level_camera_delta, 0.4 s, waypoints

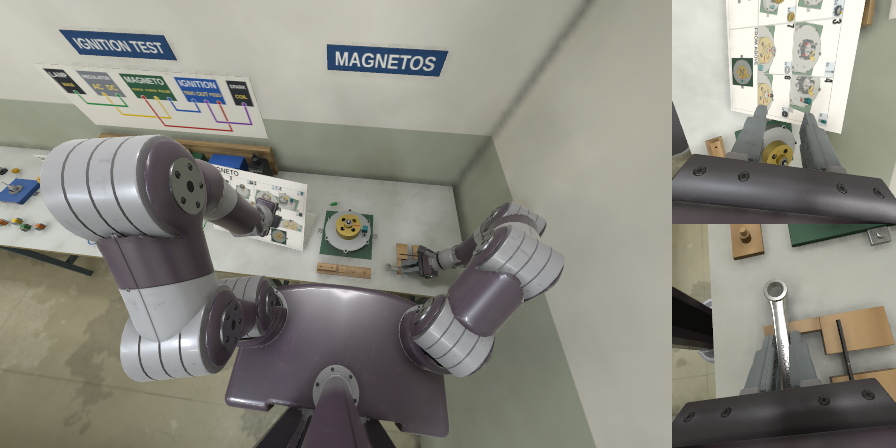R 279 868 290, -60 79 7, 12 0 99, 17. L -201 591 371, -5 81 58, 34 -53 78, 40. Base. Camera 1687, 0 87 50, 100 0 0

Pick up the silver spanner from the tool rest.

R484449516499501496483 L500500500 B500500500
